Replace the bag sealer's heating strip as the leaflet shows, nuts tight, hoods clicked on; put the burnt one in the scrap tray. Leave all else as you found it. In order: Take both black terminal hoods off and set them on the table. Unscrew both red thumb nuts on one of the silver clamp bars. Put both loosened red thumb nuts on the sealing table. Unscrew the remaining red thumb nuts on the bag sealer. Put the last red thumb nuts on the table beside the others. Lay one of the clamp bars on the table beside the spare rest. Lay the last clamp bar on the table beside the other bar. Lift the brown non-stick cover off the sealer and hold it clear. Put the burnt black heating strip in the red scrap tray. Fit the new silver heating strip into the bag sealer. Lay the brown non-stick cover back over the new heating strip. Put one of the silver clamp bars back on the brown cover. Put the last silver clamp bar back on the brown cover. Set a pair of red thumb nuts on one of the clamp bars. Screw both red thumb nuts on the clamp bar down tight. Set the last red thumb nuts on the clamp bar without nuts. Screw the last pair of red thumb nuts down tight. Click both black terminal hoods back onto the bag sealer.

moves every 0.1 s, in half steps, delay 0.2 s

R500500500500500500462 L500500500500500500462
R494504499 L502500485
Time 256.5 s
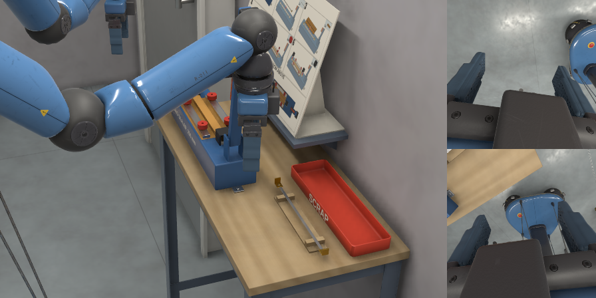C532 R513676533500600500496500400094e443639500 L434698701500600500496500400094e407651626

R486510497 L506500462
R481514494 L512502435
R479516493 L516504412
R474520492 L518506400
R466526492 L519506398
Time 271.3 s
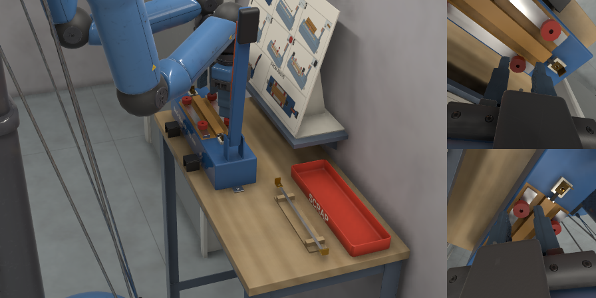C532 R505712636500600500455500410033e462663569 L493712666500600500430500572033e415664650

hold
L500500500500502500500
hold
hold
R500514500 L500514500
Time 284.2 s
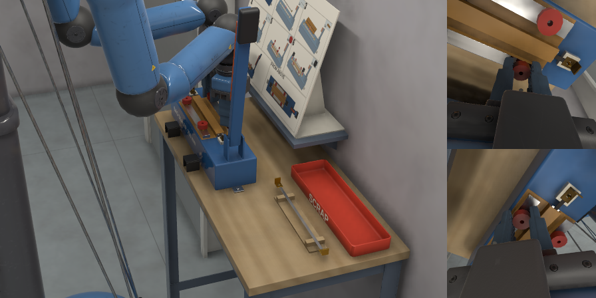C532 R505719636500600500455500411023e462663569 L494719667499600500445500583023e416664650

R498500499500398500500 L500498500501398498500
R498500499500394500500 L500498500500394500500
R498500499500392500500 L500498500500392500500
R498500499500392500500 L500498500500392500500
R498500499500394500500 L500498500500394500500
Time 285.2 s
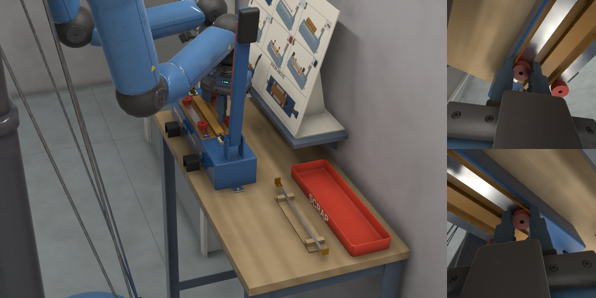C532 R505719636501600500596500473023e461663569 L494719667500600500429500430023e416664650

R499500497500392500500 L498498499500392500500
R499500497500392500500 L498498499500392500500
R501500498500394500500 L498498499500392500500
R501500498500394500500 L498498499500392500500
R501500498500392500500 L498498499500394500500
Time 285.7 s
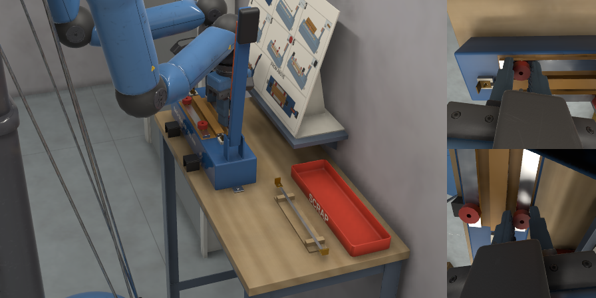C532 R505719636500600501573500568023e461663568 L495719667500600500522500402023e416664650

R501500498500400500510 L498498499500402500510
R501500498500438500506 L498498499500438500506
R501500498500478500500 L498498499500478500500
hold
R500498500500508500500 L501500498500508500500
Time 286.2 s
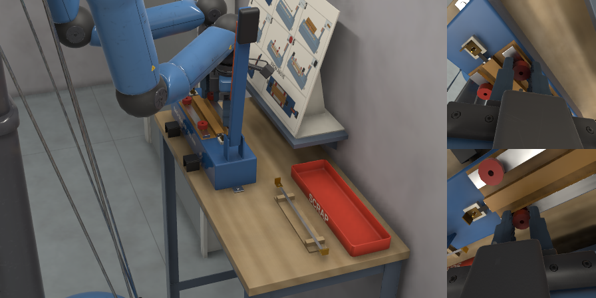C532 R505719636499600500495500600023e461663569 L494719667500600500589500454023e416664650

R499498502500546500500 L501500498500546500500
R499500502500586500500 L500500500500586500500
R500500500500604500500 L499500502500602500500
R500498500500606500500 L500500500500606500500
R500498500500606500500 L500498500500608500500
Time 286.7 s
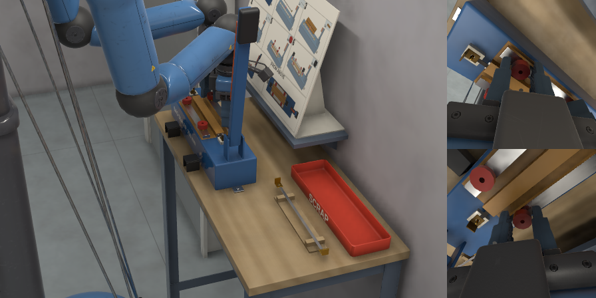C532 R505719636499600500527500596029e461663569 L494719667500600500570500428029e416664650

R500500500500608500500 L500498500500608500500
R500500500500608500500 L500500500500606500500
R500500500500606500500 L500500500500606500500
R500500500500606500500 L500500500500608500500
R500500500499608502500 L498500499500608500500
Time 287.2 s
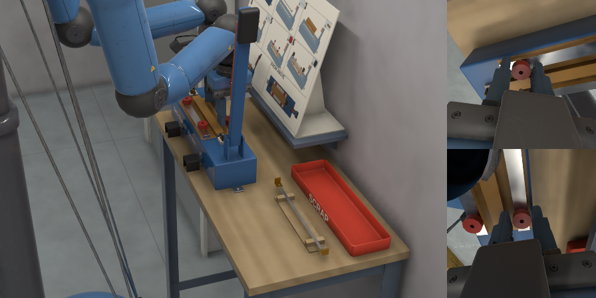C532 R505719636500600501596500528029e461663568 L494719667500600500476500403029e416664650

R500500500499608502500 L498500499500608500500
R500498500500606500500 L500498500501606498500
R498498499500606500500 L500498500501606498500
R498500499500608500500 L500500500500606500500
R500500500500608500500 L500500500500608500500
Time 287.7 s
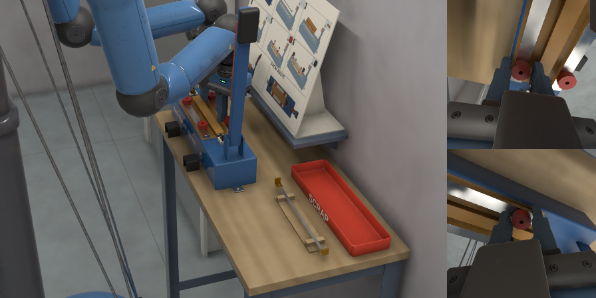C532 R505719636500600500580500441029e461663569 L494719667500600499408500460029e416664650

R500500500500606500500 L500500500500608500500
R500498500500606500500 L500500500500606500500
R500500500500600500500 L500500500500600500500
R500500500500562500500 L498498499500562500500
R500500500500522500500 L498498499500522500500
